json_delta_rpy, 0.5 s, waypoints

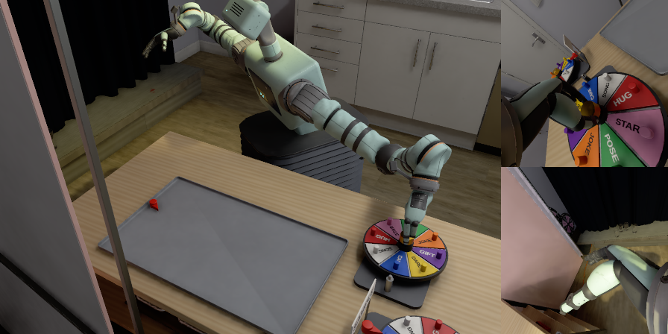R 470 -287 211, 61 68 -42, 58 -74 -34, 81, tips 13 -10 103, 18 89 104, 3 90 105. L 160 779 80, 0 1 -100, -71 -71 -1, 16, tips 14 -20 104, 13 -59 105, 5 -37 53. Base. Camera 824 1358 881, -33 -74 -59, -91 42 -2

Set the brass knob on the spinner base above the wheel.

{"right": {"position": {"x": 0.0, "y": 0.1, "z": 0.0}}, "left": {"position": {"x": 0.1, "y": 0.0, "z": -0.8}, "rotation": {"roll": -0.5, "pitch": 0.4, "yaw": -32.4}, "grip": 0.01, "thumb": {"thumb_x": -0.2, "thumb_y": -3.2, "thumb_z": -0.1}, "index": {"index_x": -0.3, "index_y": 2.8, "index_z": 0.0}, "middle": {"middle_x": 0.0, "middle_y": 0.5, "middle_z": 0.6}}, "base": {"forward": 0.1, "left": -0.1, "turn_left": 0.0}}
